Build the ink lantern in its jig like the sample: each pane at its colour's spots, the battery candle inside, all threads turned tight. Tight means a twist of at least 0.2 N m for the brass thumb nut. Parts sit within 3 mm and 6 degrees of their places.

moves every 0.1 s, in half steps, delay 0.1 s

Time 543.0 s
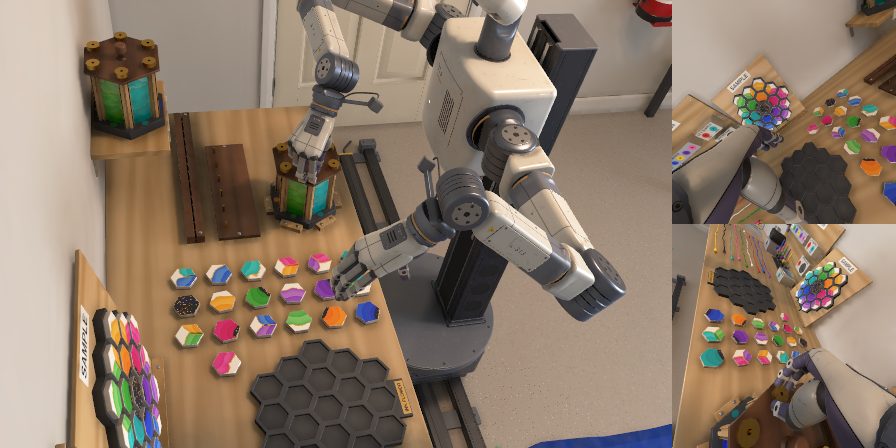C548 R513759520500600500453500412016t515531624i525561625m506562625r490540561l479540555e505699623 L536722422500600500598500521096t515512623i521394624m504394625r487393622l472396602e628720425

R500500500501550502500e508474465
R499500498500546500500t505529488r500501497l500501498
R498500501500540500500t507526490i497489496m499485493l500501498
R498500501500536500500t509527489i496488496m499484493r500501498
R498500501502532499500t510529488m499483492r500501499l500501498
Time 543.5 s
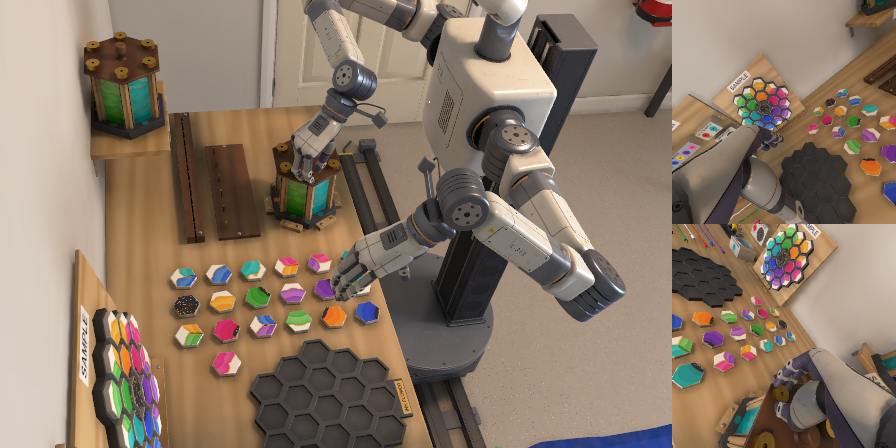C548 R513759519500600500425500433015t510531623i525559625m506563625r490540558l478541553e507695615 L537722422500600500598500521096t515512623i521394624m504394625r487393622l472396602e628720425

R496500501502524499500t512529488r500501499
Ri497488495
hold
R497500503500502500500t515529488r499501499
hold
hold
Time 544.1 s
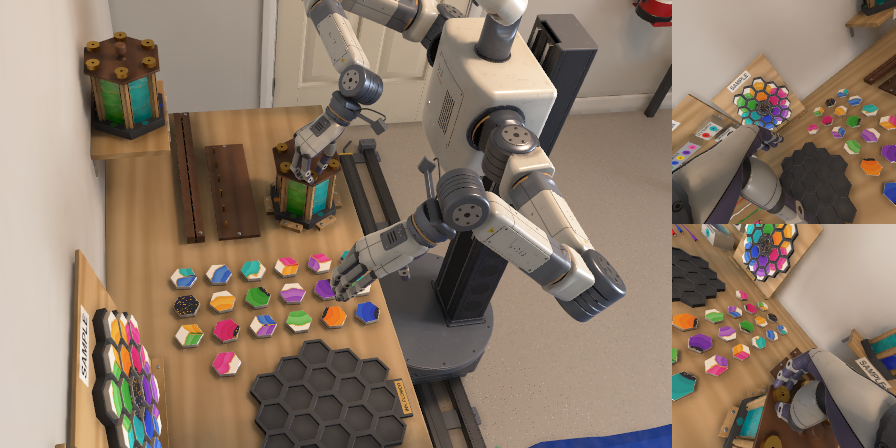C548 R513759519500600500416500446014t509532623i525558625m506563625r490542556l478542551e508694611 L537722422500600500598500521096t515512623i521394624m504394625r487393622l472396602e628720425

Rt512523492i497491497m499487494r500501500
Rt504508498i499497499m500495498r501500500
Rt499499500i500501500m500501500
Rt500497500i500503500m500503500r500499500
Rt500495500i500505500m500504500
Rt504493500i500509500m500507500r499500503l501498502
Rt505494501i500509500m500504500r500499504l501498505
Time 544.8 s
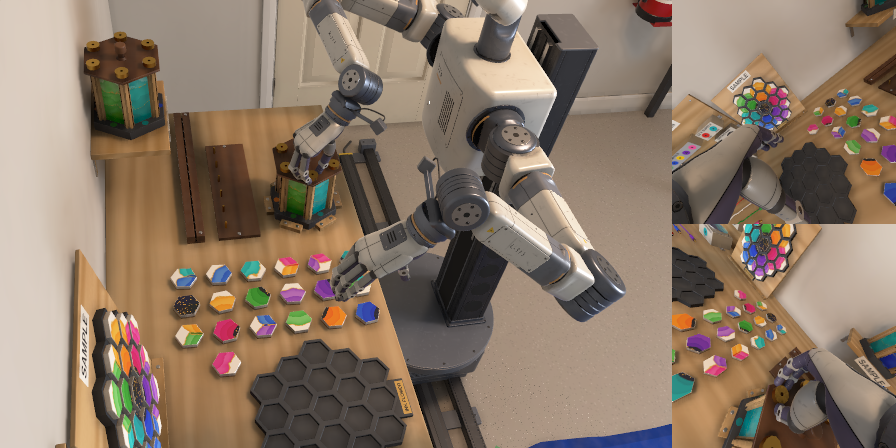C548 R513759520500600500415500447023t509527623i525563625m506567625r490542556l478542551e508694611 L536723422500600500598500521096t515512623i521394624m504394625r487393622l472396602e628720425

Rt505497501i499506501r500500507l500499504
Rr500499506l500499505
Rt502501500i499499500r500499505l500499505
R500496500r500499503
R500482500
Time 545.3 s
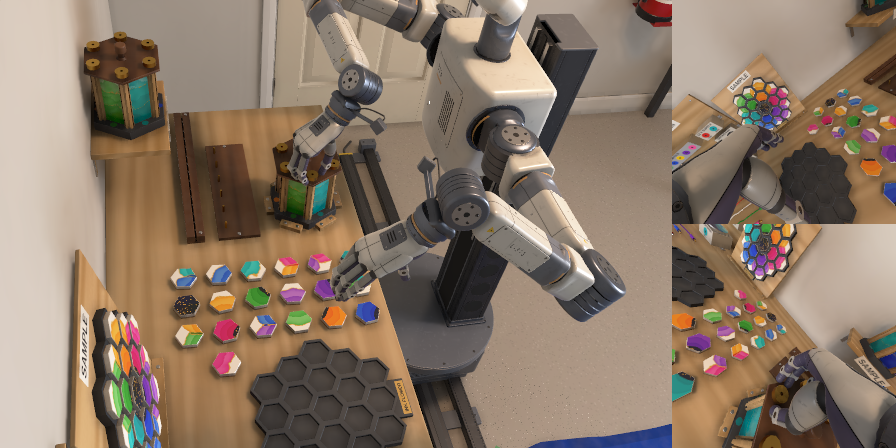C548 R513759520500600500415500447032t514523624i524570626m506570625r490540565l479539558e508694611 L536723422500600500598500521096t515512623i521394624m504394625r487393622l472396602e628720425

R498468501500494500500t500499500i500502500m500501500r500500501e506480510
R484468502500466500500e501494540
R470476505500434500500t500499500e494514567
R459488510500418500500e491528576
R456492513499416498500e490538568
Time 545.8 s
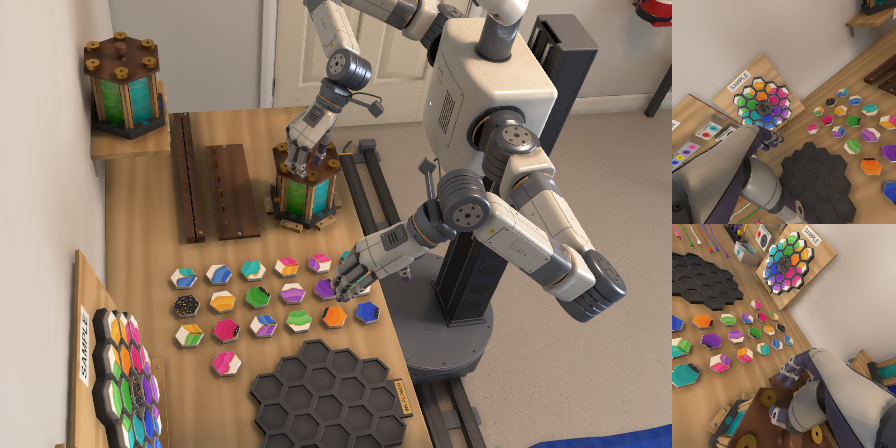C548 R509753520500600501434500425034t515523624i524571625m506571626r490540566l479539559e508693618 L537723422500600500598500521096t515512623i521394624m504394625r487393622l472396602e628720425

R460498513499418498500e488552552
R461500515498418501500
R463504516498420501500e483586522
R472516515498434501500e483594506
R483528511500454500500e489578498
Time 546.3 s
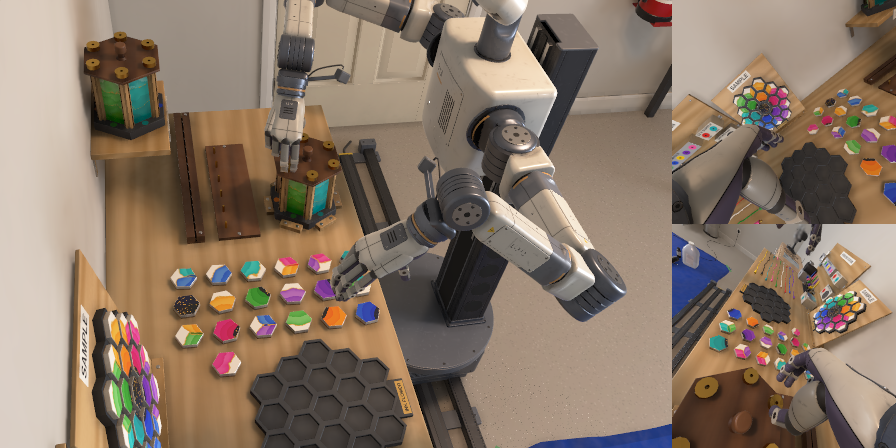C548 R500752524501600500497500400034t515522624i524571625m506571626r490540566l479539559e504706629 L537722422500600500598500521096t515512623i521394624m504394625r487393622l472396602e628720425

R494532507501474502500
R501528502
R502518499
hold
hold
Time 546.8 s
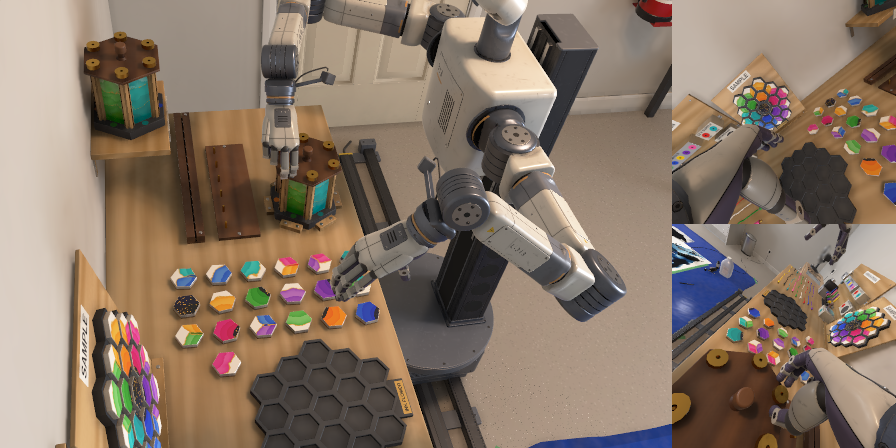C548 R498759525500600500513500401034t515522624i524571625m506571626r490540566l479539559e503718629 L537722422500600500598500521096t515512623i521394624m504394625r487393622l472396602e628720425

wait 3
Rt501502500i499499500m500498500
R497500499t501510498i499495499m500495498r500500498l500501499
Rt500511500i500489500m500489500r500500501l500501500
Rt500511500i500489500m500488500r500500501
Rt500498501i500495501m500496501r500500501l500500501
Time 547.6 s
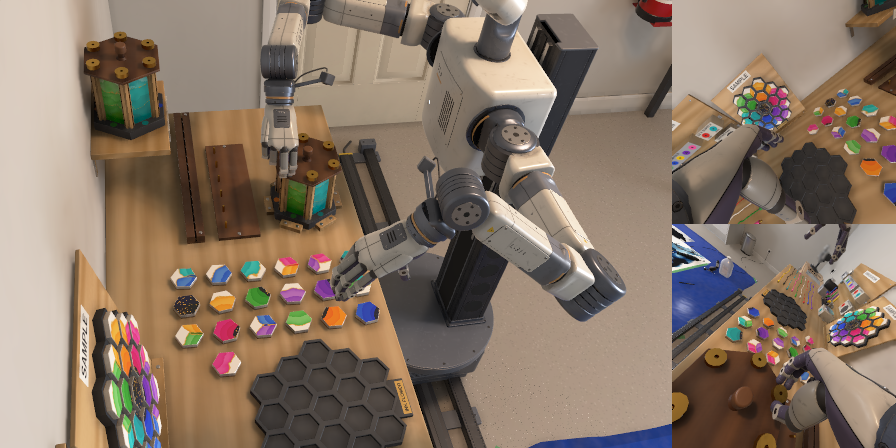C548 R498759525500600500513500401021t515529624i524565625m506564625r490540566l479539559e503718629 L536722422500600500598500521096t515512623i521394624m504394625r487393622l472396602e628720425

Rt501509497i499499499m500499498r500500498l500500499
Rt502521492i498494497m499495495r500500497l500500497
Rt503529488i498490495m499491494r500500497l501500497
Rt503526489r500500497
R501500497500504500500t503528489i498485495m500487495r500500497l501501498
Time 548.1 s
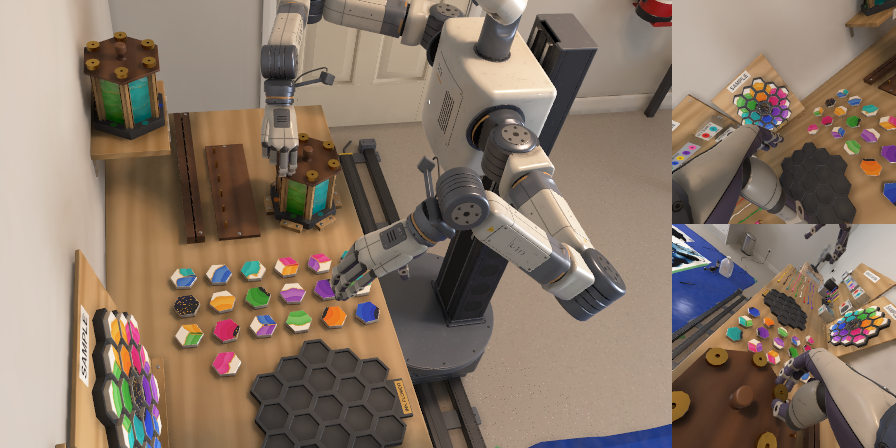C548 R498759525500600500513500401016t515532623i523564625m505563624r490540563l479540557e503718629 L536722423500600500598500521096t515512623i521394624m504394625r487393622l472396602e628720425

R500498496500522500500r500500497l501501498
R500498496500542500500t502525490m500490497r500500497l500500498
R501498497500550500500t503526489r500500497l500500498
R499498498498550501500
R497500497498544501500t506527489i498488496m500489495r500501498l500501498e504468500
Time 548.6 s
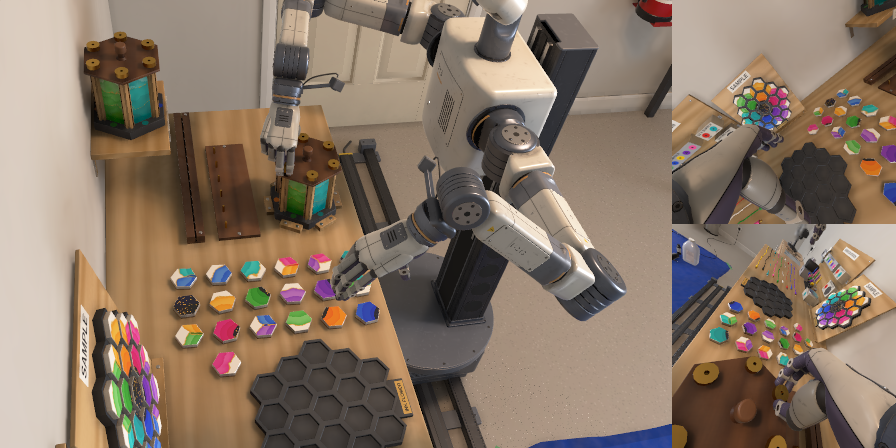C548 R498759525500600501487501401014t513532623i524562625m505562624r490540559l479540554e503715631 L537722422500600500598500521096t515512623i521394624m504394625r487393622l472396602e628720425

R497500497500538500500
R497500497500534500500
R497500497500530500500t508528488r500501499l500501498
R497500497500520500500
hold
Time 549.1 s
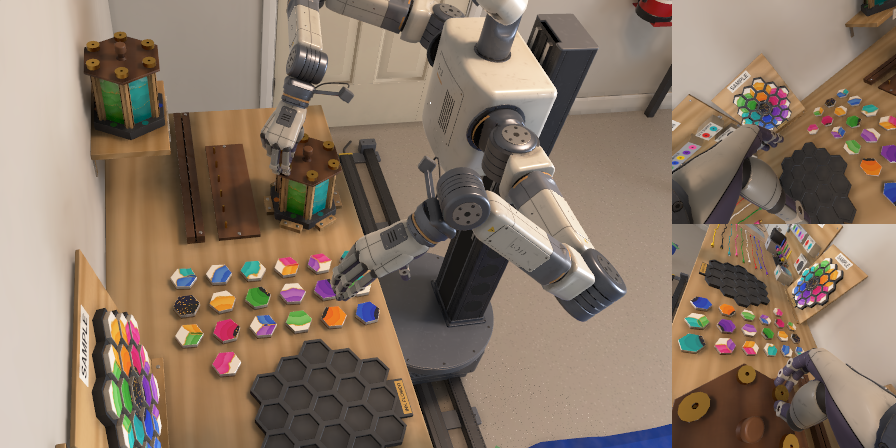C548 R499759525500600500459500409015t511532623i525562625m506562624r490541557l479541552e504709630 L537722422500600500598500521096t515512623i521394624m504394625r487393622l472396602e628720425

Rt510528488r499501499
hold
hold
R497500499500528500500t511529488i496487495r500501499
R497500499500550500500
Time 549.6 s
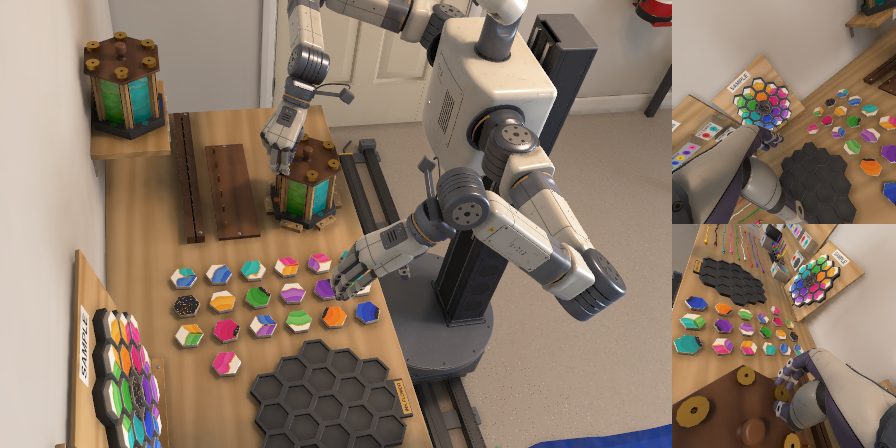C548 R499759525500600500456500410015t511532623i525562625m506562624r490542556l478542551e504709630 L537722422500600500598500521096t515512623i521394624m504394625r487393622l472396602e628720425

R497500497501544502500
R499500496500520500500
R499498498500506500500t512529488
hold
hold
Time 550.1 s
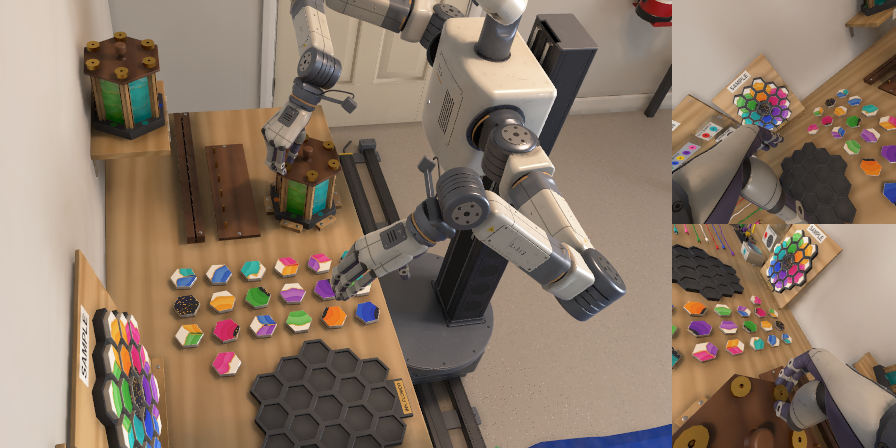C548 R498759525500600500436500423015t511532623i523562625m506562624r490543556l478542550e504706627 L536722423500600500598500521096t515512623i521394624m504394625r487393622l472396602e628720425

R499500498500522500500t514529488
R499500498500540500500
R500500496500534500500e501482476
R500500496
hold
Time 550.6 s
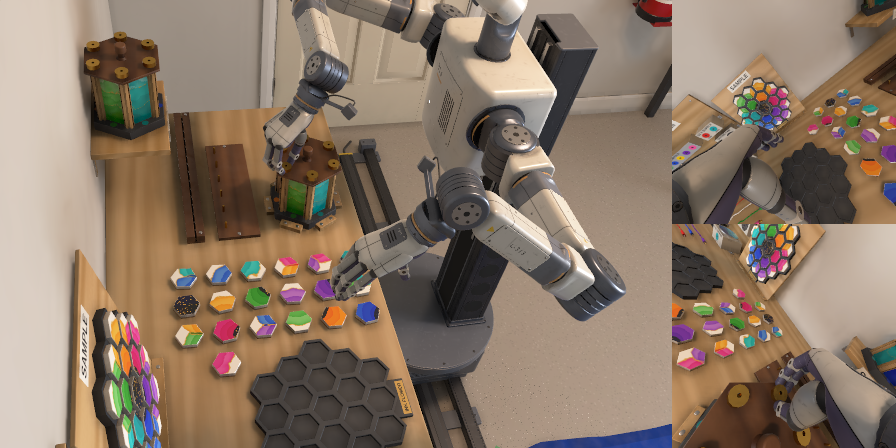C548 R498759525500600500423500436015t511532623i523562625m506561624r490543556l478542550e504704624 L536722422500600500598500521096t515512623i521394624m504394625r487393622l472396602e628720425

hold
Rt515529487i498486495
Rt508515496i499493498m500495498
Rt499500500i499500500m500501500
Rt500498500i500502500m500502500
Rt501496500i500505500m500504500
Rt503494500i500507500m500507500r500499502l500499501
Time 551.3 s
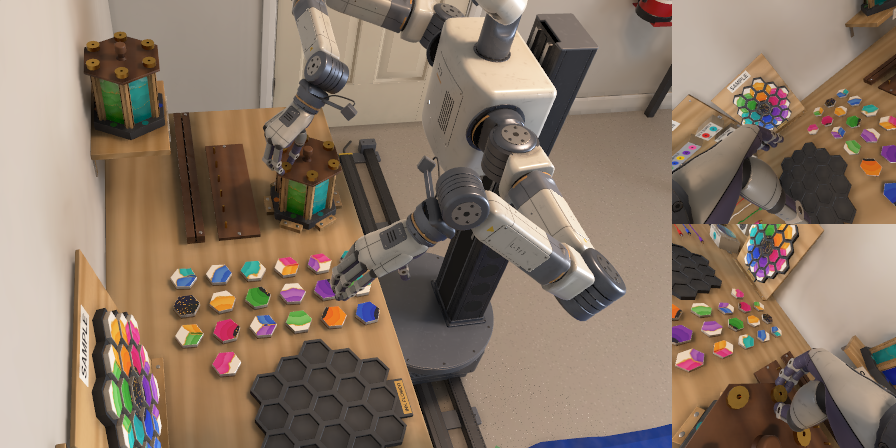C548 R498759525500600500423500436018t509529624i523563625m506562624r490543556l478542550e504704623 L536722422500600500598500521096t515512623i521394624m504394625r487393622l472396602e628720425

Rt505494500i500505500m500507500r500498506l500498505
Rt505495501m500505501r500499504l500499504
Rt503499501r500497504l501498504
R500500500500492500500t502504500m501500500r500499506l501499505
R500500500500480500500t501512498i500497500m500496499r500500504l501499503
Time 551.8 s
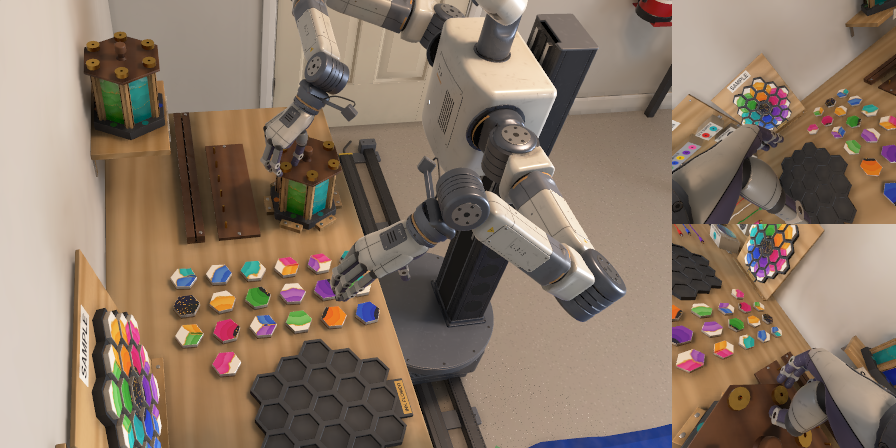C548 R498759524500600500423500436033t515522624i523569625m506570625r490541560l478540555e504703623 L536722422500600500598500521096t515512623i521394624m504394625r487393622l472396602e628720425

R500500500500468500500t501518496i500493499m500493498r500502499l500501500
R499500503500462500500t501517496m500493498r500500497l501500497
R498498501500470500500t499496501i500502501m500502501r500500502l500500502
R495498498500484500500t498493501m500505502r500499503l500500502
Rt497492501i500505501m500505502r500501503l500500503
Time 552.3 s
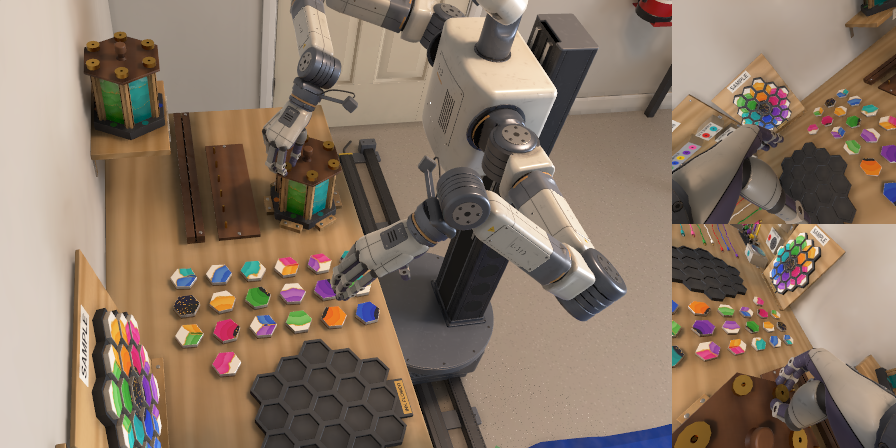C548 R499759525500600500440500420020t517530624i523565625m506565624r490540562l479539556e504706628 L537722423500600500598500521096t515512623i521394624m504394625r487393622l472396602e628720425

Ri500502500m500502501r500500502
Rt500506500i500493500m500489500r500500501
Rt500512500i500488500
Rt501511498i500496499m500497498r500500499
Rt502520494i499493497m500495496r500500497l500500498
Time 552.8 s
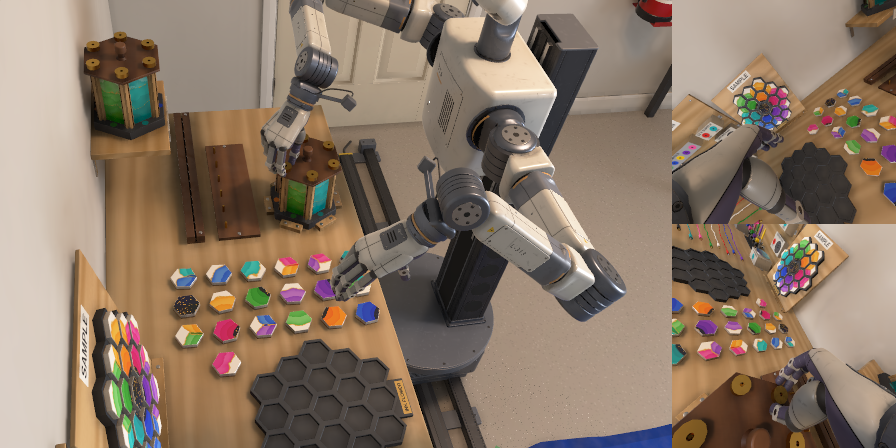C548 R498759524500600500442500419020t515527625i524564626m506562626r490540566l479539559e504706628 L537722422500600500598500521096t515512623i521394624m504394625r487393622l472396602e628720425

Rt504531487i498486494m499488493
Rt504532487i498485495m499486495r500500497l501500497
Rr500500497
Rr500500497l501501498
R500500500500512500500r500500497l500500498
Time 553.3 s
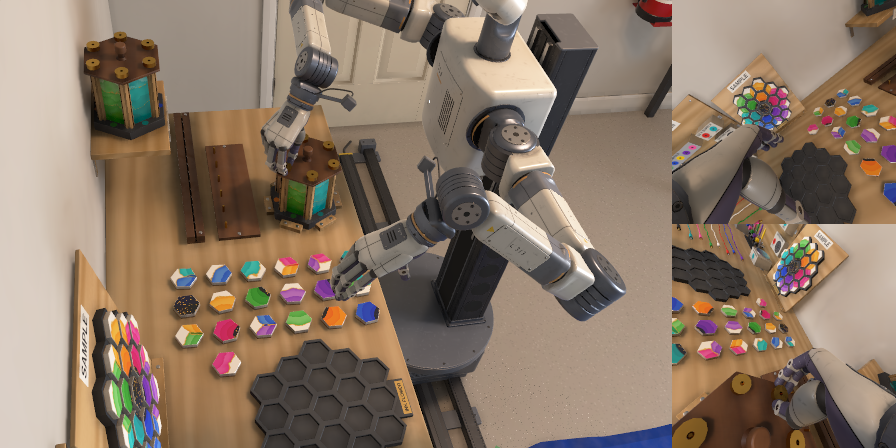C548 R498759525500600500442500419013t514532624i524561625m505560624r490540562l479539556e504706628 L536722422500600500598500521096t515512623i521394624m504394625r487393622l472396602e628720425

R500500500500534500500t505532486r500500497l500500498
R499500498500548500500
R499500498500550500500t507532486i497484494r500501497l500501498e502480465
R499500498500546500500
R498500501501542502500t512532487i497486495m500485493l500501498
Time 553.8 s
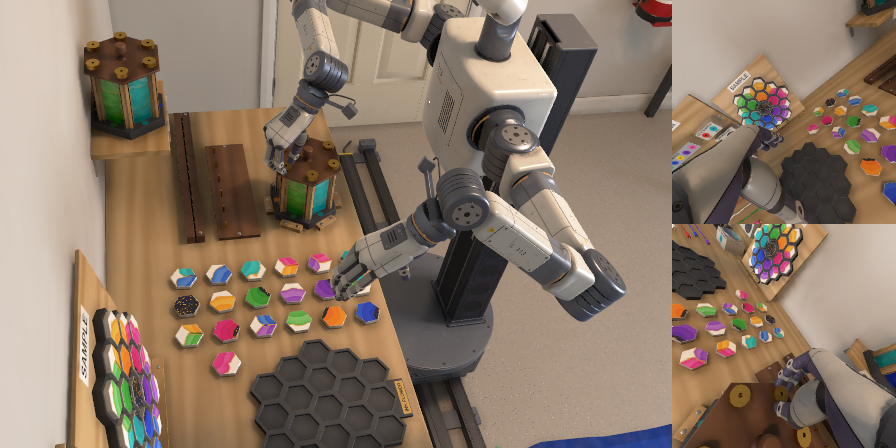C548 R498759525500600500423500437014t509532624i524561625m505562625r490540559l479540553e504704623 L537722422500600500598500521096t515512623i521394624m504394625r487393622l472396602e628720425

R498500501500536500500
R498500501502532499500t515532487r499501499l500501499
R499500498502524499500
R499500498t517531487i496485494m500487494l500501499
R499500498500504500500t518530488m500488494r500502499
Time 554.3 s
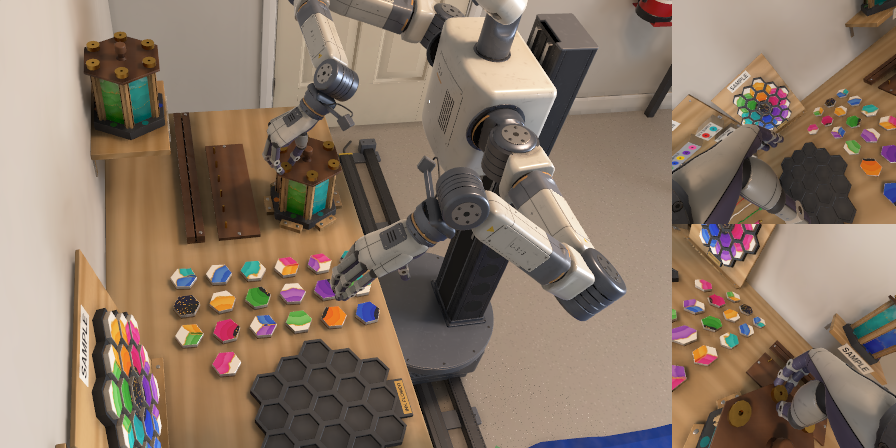C548 R498759525500600500408500462013t507533624i525561625m505560624r490541557l478541551e505702616 L536722422500600500598500521096t515512623i521394624m504394625r487393622l472396602e628720425

Rt519529488
hold
Rt514523492i497489496m500492496
Rt505508499i499496499m500497499
Rt499499500i500501500m500501500r500499500
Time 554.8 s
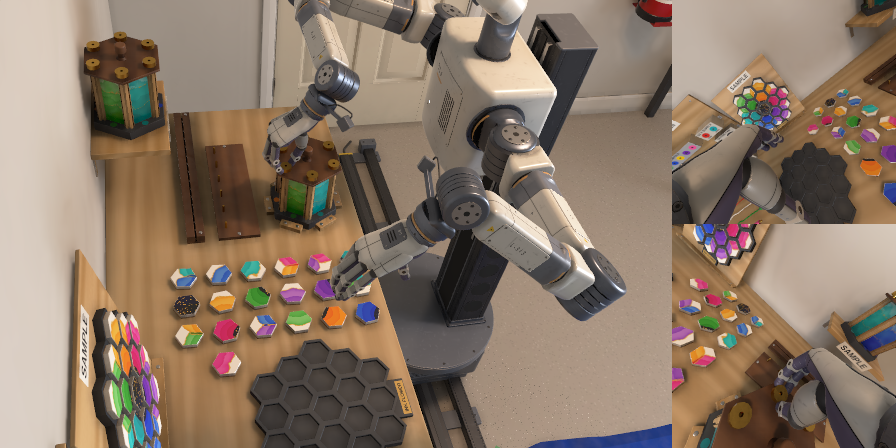C548 R498759525500600500407500463013t508532624i524561625m505560624r490543556l478542551e505702616 L536722423500600500598500521096t515512623i521394624m504394625r487393622l472396602e628720425

Rt500497500i500503500m500503500
Rt500496500i500505500m500505500
Rt506491500i500509500m501510500r500499504l501498502
Rt509492500i500506500l501498505
Rt507496500m501504501r500498507l500499504
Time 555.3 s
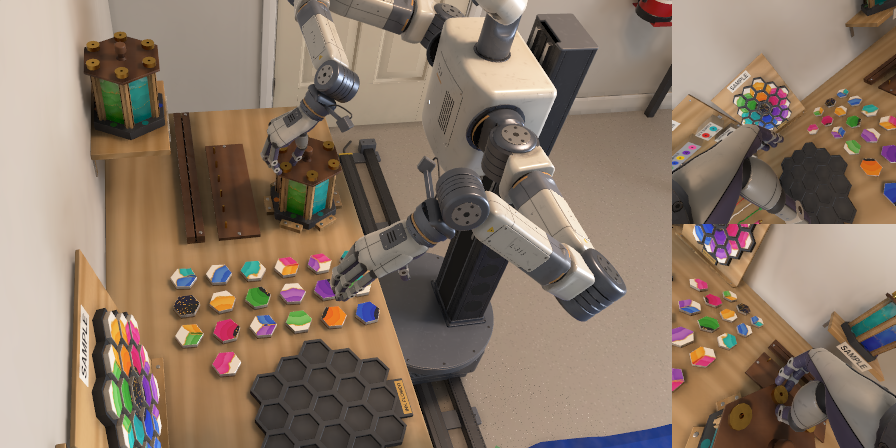C548 R498759525500600500407500463025t507527624i524567625m505566625r490542556l478541551e505702616 L536722422500600500598500521096t515512623i521394624m504394625r487393622l472396602e628720425

Rt504500500r500499505l499501504
Rr500500504l500499504
Rr500500502l501499504
Rr500500502
R500496500r500500502
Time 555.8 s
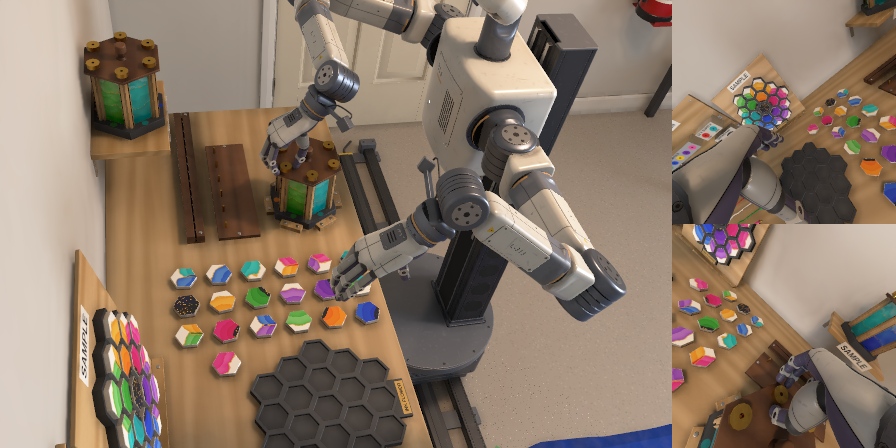C548 R498759525500600500407500464032t514523624i524570625m506570626r490541564l478539558e505702616 L536722422500600500598500521096t515512623i521394624m504394625r487393622l472396602e628720425

R500484500e504484500
R499470503500496500500t500499500i499501500m500502500
R495466510500468500500
R493474520500436500500
R489484532500412500500
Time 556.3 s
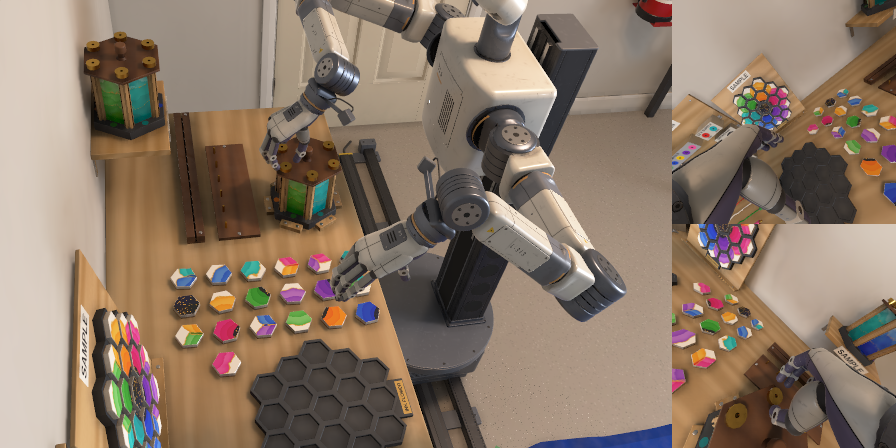C548 R498754525500600500410500457033t514523624i524571625m506571626r490541566l479539559e505699618 L537723422500600500598500521096t515512623i521394624m504394625r487393622l472396602e628720425

R490492540500402500500
R493496543499402498500e507542585
R495498543499406498500
R494502541498410501500
R495508536498416501500
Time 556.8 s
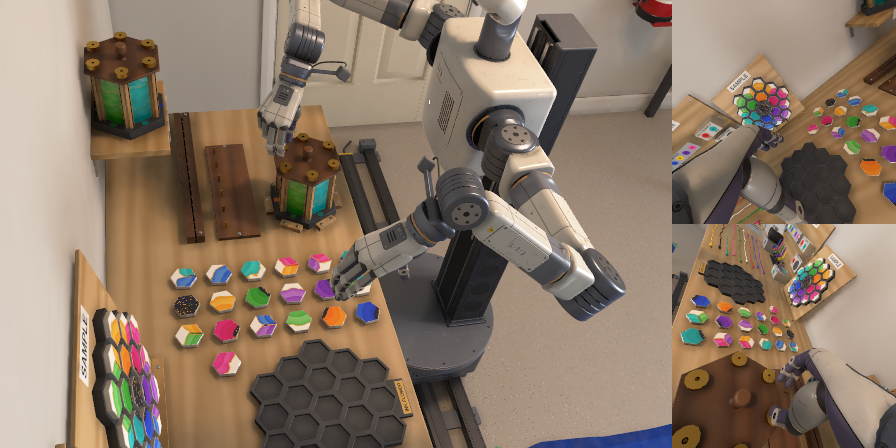C548 R496752534500600501467501406034t514522624i523571626m506572626r490541566l479539559e506708640 L536722422500600500598500521096t515512623i521394624m504394625r487393622l472396602e628720425

R496520527500436500500
R499528513500462500500
R501532504500484500500
R502528499
R500518500
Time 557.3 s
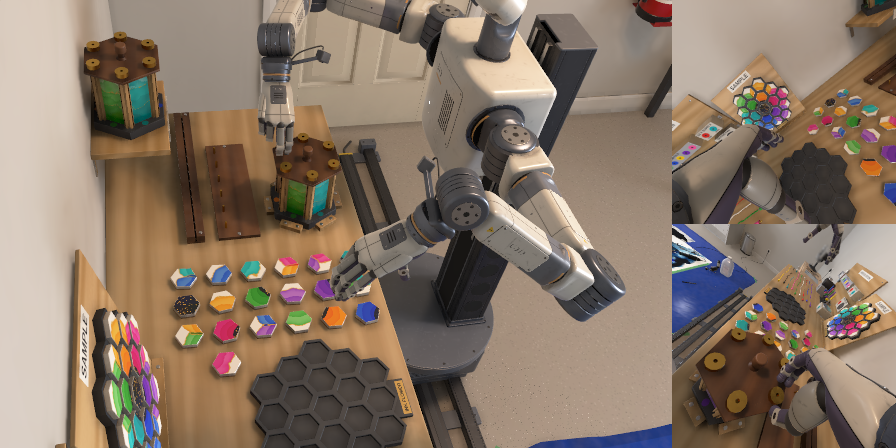C548 R495756540500600500512500401034t514522624i523571626m506572626r490541566l479539559e506719643 L536722422500600500598500521096t515512623i521394624m504394625r487393622l472396602e628720425

hold
hold
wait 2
Rt501509500i500490500m500490500
Rt501512500i500488500m500487500
Ri500488500m500488500
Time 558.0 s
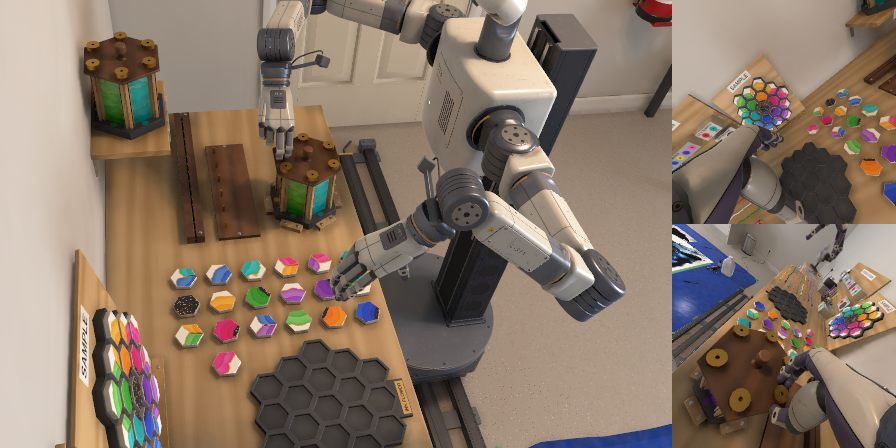C548 R495759540500600500512500401026t515526624i523567626m506568626r490541566l479539559e506720643 L536722422500600500598500521096t515512623i521394624m504394625r487393622l472396602e628720425

Rt500501500
Rt501506498i500496498m500497498r500500499
Rt502520493i498489496m500490495r500500497l500500498
Rt503531487i497484493m499485492
Rr500500497l500500497
Rt505528488r500500497
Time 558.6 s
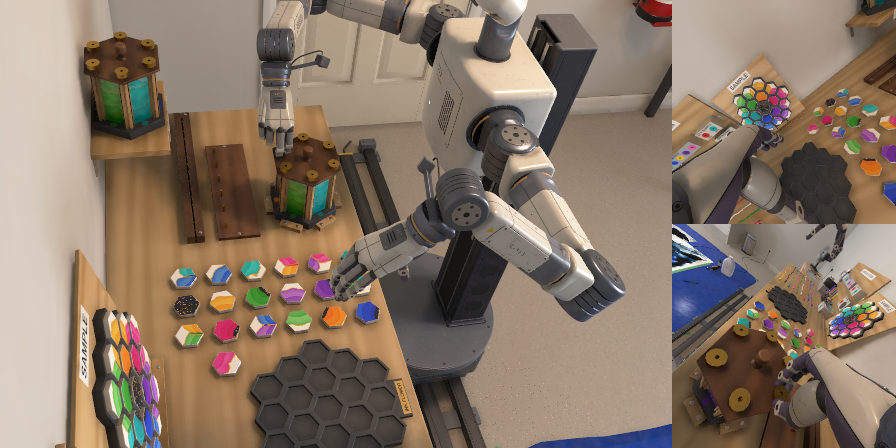C548 R495759540500600500512500401010t514533624i523559625m506558625r490541564l479539558e506720643 L536723422500600500598500521096t515512623i521394624m504394625r487393622l472396602e628720425

Rl501500498
R503498501500508500500i498484494m500490495r500500497l501501498
R508500499500526500500t506522491m501492496r500500497l501501498e505480513
R512500498502544499500t505519493i496482494m501494496l500500498e506470517
R512500498502550499500t506515495i495484495m501499500r500501497l500500498e506468510 Le500502500
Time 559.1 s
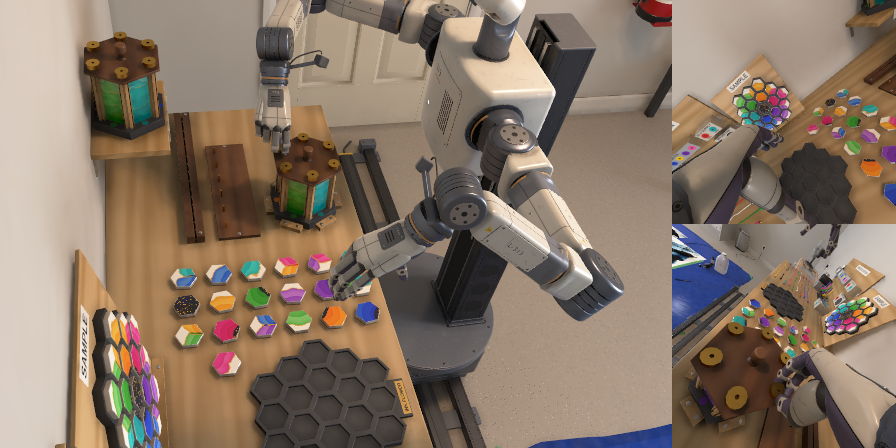C548 R494759540500600500505500400000t512540622i526562626m505548621r490541560l480540555e506719644 L536723423500600500598500521096t515512623i521394624m504394625r487393622l472396602e628720425

R512502498499546498500t506512497i495486496m500501501l500500498e505476509
R512502498499540498500t507507498i496488497m501502502
R512502498500536500500t508503499i497490497m501504502r499501499l500501499
R512502498502532499500t509502500i498492498m501505503
R512502498502526499500t509500501i498493498
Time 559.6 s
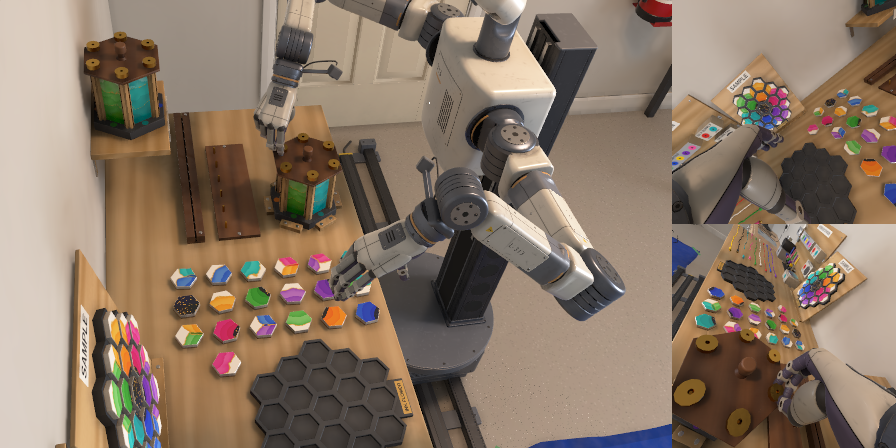C548 R494758540500600500468499405001t509539622i525561627m506549621r490542557l479540552e507713646 L536722422500600500598500521096t515512623i521394624m504394625r487393622l472396602e628720425

Rt508499501i498494498m500505503r500500501
Rt507499501i499494498m500506503r500500503l500500502
R512502498499500498500t507499500i499495498r500499504l500499503
Rr500499504l500499503
Rt506500501i499495499r500500502
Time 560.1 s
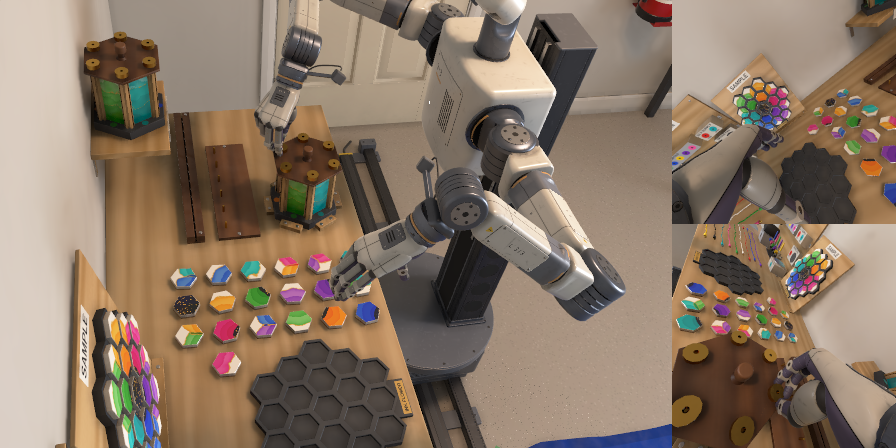C548 R494758540499600500457500410008t509535623i525562627m506552623r490542559l479541554e507711645 L536723422500600500598500521096t515512623i521394624m504394625r487393622l472396602e628720425

Rt502501500i499497499m500501500r500500499l500500499
Rt499501500i500501500m500500499r500501498l500501498
Rt498499499i500504500m500501499
Rt498496500i500506500m500504500
Rt501490500i499510499m501514501r500499502l500499502
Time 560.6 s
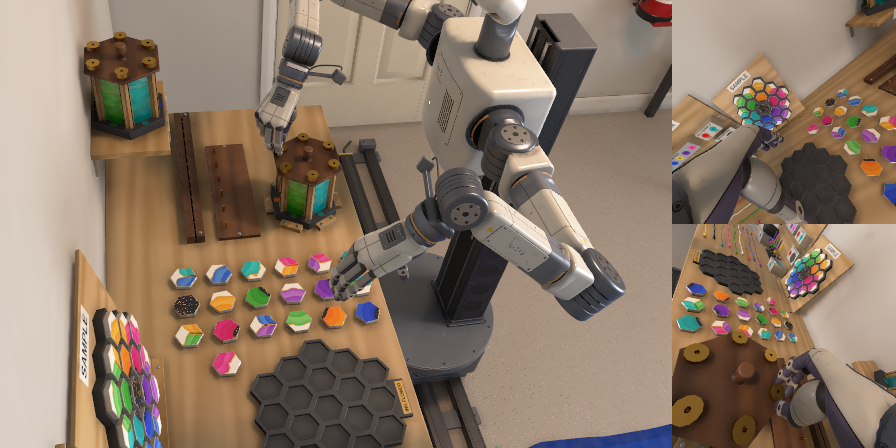C548 R494758540500600500456500410010t510534624i525563627m505554623r490542559l479541553e507711646 L536723422500600500598500521096t515512623i521394624m504394625r487393622l472396602e628720425

Rt503492501i499506499m501516502r500499505l500499504
Rt505494500i499503499m501515502r500499505l500499505
Rt504498501i500499500m501508502r500500502l500500502
Ri500499500m500501501r500500502l500500502
Ri500499500r500500502
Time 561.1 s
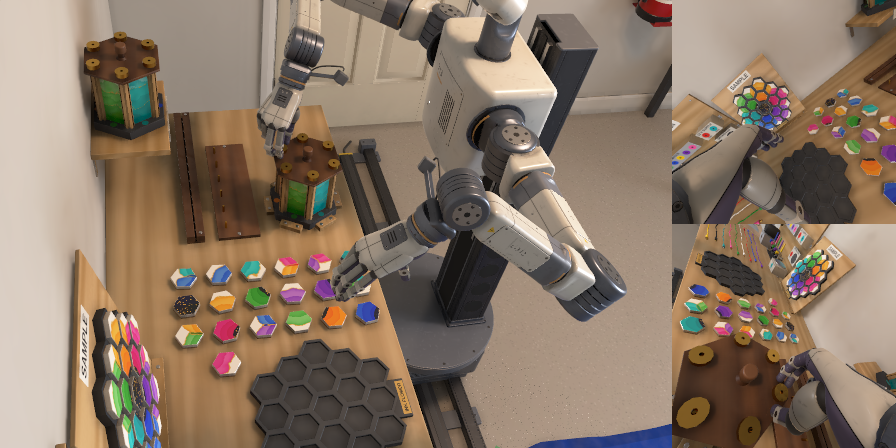C548 R495759540500600500457500410031t513524624i524571626m506571625r490541563l478540557e507711645 L537722422500600500598500521096t515512623i521394624m504394625r487393622l472396602e628720425

R500500500500488500500m500498500
R499500498500474500500r500499501
R499500498500466500500r500499501l501499501
R498500501500464500500
R500500500500474500500
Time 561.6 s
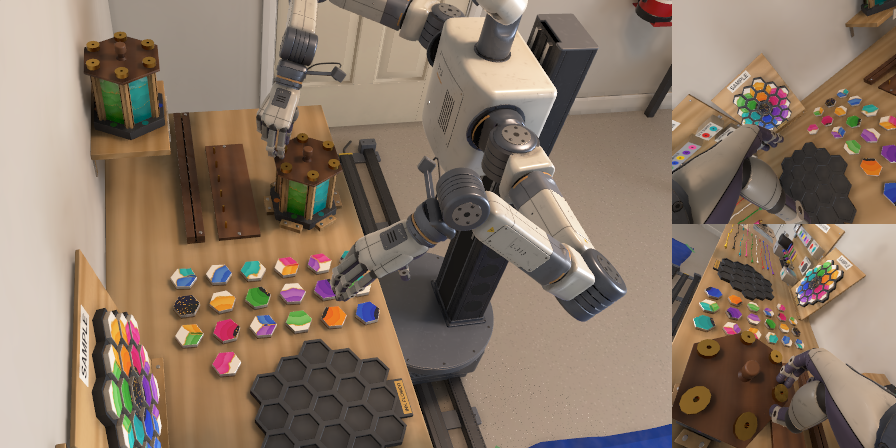C548 R495759540500600500470500405031t514524625i524570626m506570625r490540566l478539559e507713645 L537722422500600500598500521096t515512623i521394624m504394625r487393622l472396602e628720425

hold
R502500499500496500500
hold
hold
R499500498t501501500i500499500m500499500
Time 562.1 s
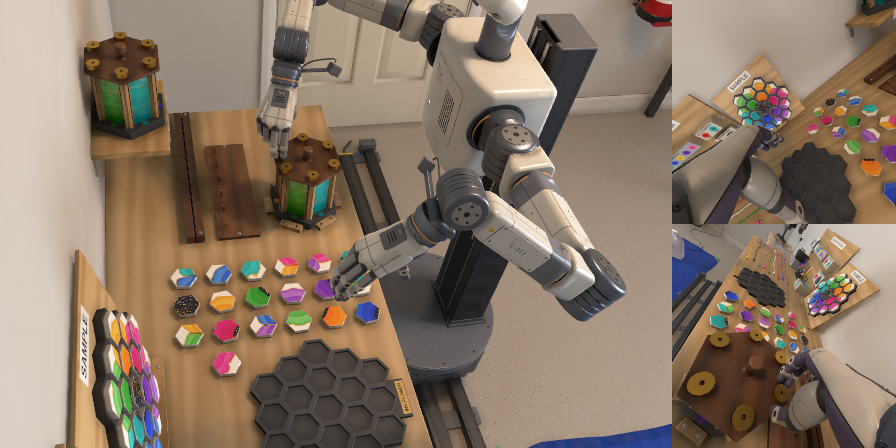C548 R495759540500600500482500402031t514524625i524570626m506570625r490540566l479539560e507715645 L536722422500600500598500521096t515512623i521394624m504394625r487393622l472396602e628720425

Rt501508500i500493500m500494500
Rt501504499i500496500m500498500
Rt501514496i499493498m500494498r500500498l500501499
Rt500500499i500494500m500495500r500501500l500501500
Rt500498500i500498500
R499500498t500505499i500498499m500498499
